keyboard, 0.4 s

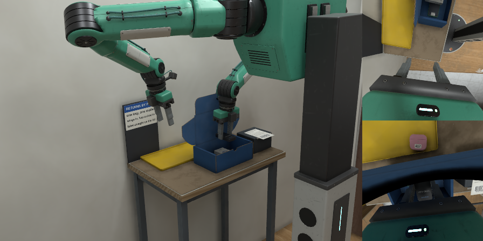R 163 585 1537, -6 100 7, 79 0 61, 41. L -80 451 1371, 17 98 14, 60 1 -80, 60. Base. Camera 699, -1 32 95, 100 4 0

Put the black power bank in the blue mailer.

R> a1 f12 x7
